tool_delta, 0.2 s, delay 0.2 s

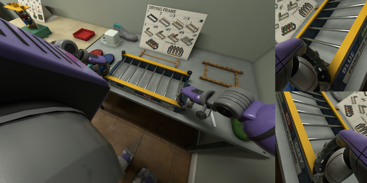R 220 451 219, -1 100 -1, -32 0 95, 19, tips 14 28 125, 24 61 126, 6 63 126, -10 40 58. L -205 451 423, -1 100 0, -85 -1 -52, 19, tips 15 -28 124, 24 -63 126, 6 -62 126, -10 -41 57. Base. Head 40 57. Camera 541, 0 84 54, 100 0 0

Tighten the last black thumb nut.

R500499500500499576485t504512497i498492497m500491496r500501498 L501503500500500569486t501488497i498510497m500507497r500499499 B500500500
